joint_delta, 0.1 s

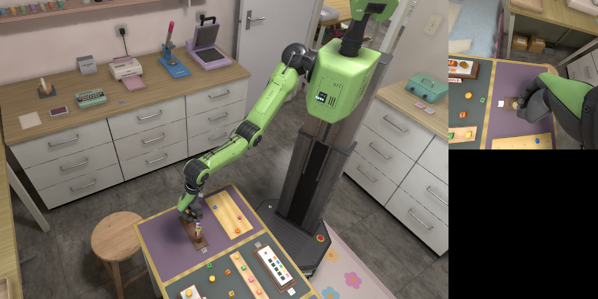R joints 42 4 57 -91 49, 622 -194 951, -25 43 -87, 58 -65 -48, 8, tips 16 37 124, 23 59 125, 7 60 124, -10 43 56. Torso joints 832. Base. Camera 1085 235 1925, -58 -41 -70, -62 79 5

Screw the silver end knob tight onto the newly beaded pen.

R493503511458749492t501506498i499496499m500497499r500500500 B500500500
